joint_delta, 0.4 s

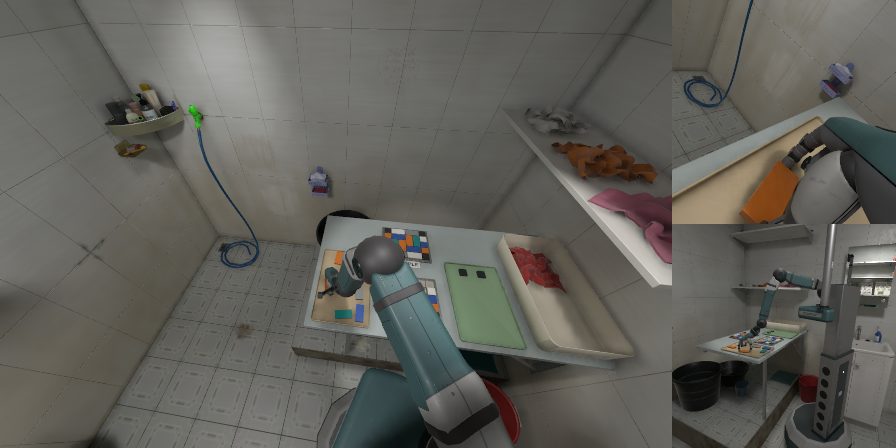R joints -53 68 98 -25 13, 388 472 880, -8 11 -99, 74 68 2, 44, tips 16 6 124, 15 86 125, 7 43 65. Torso joints 840. Base. Camera 8 213 1790, 58 34 -74, 50 -86 0

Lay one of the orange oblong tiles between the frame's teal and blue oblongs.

R490497489521341485t500506500i500493500m500500500 B500500500
